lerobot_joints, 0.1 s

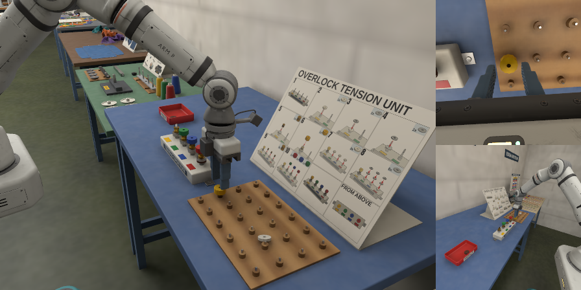R joints 43 43 86 0 51 -32, 507 -416 56, -1 1 -100, -19 -98 -1, 38. Torso joints 530. Camera 79 -982 497, 54 72 -44, 80 -60 -1
{"j1.pos": 43.0, "j2.pos": 43.4, "j3.pos": 85.8, "j4.pos": 0.0, "j5.pos": 51.4, "j6.pos": -32.1, "grip.pos": 35, "t1.pos": 530.0}

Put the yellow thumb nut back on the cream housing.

{"j1.pos": 43.0, "j2.pos": 43.9, "j3.pos": 86.1, "j4.pos": -0.1, "j5.pos": 50.5, "j6.pos": -32.1, "grip.pos": 35, "t1.pos": 530.0}
